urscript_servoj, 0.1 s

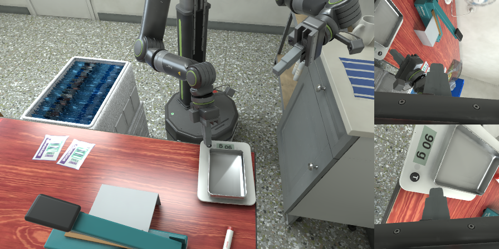R joints 11 29 95 18 -80 -74, 545 -420 74, 43 -16 -89, 88 -16 45, 0. L joints 65 -21 43 53 -71 28, 613 -273 325, -1 -90 -44, 0 -44 90, 0. Torso joints 750. Camera 866 -721 665, -53 37 -76, 58 82 -1
servoj([0.1920, 0.5050, 1.6584, 0.3175, -1.3994, -1.2877]) # right
rq_move(255) # right
servoj([1.1401, -0.3596, 0.7590, 0.9328, -1.2346, 0.4957]) # left
rq_move(255) # left
set_torso([0.750])

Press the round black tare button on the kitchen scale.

servoj([0.1425, 0.5139, 1.7086, 0.3902, -1.3279, -1.3204]) # right
servoj([1.1700, -0.3725, 0.6659, 1.0601, -1.1231, 0.4081]) # left
rq_move(254) # left
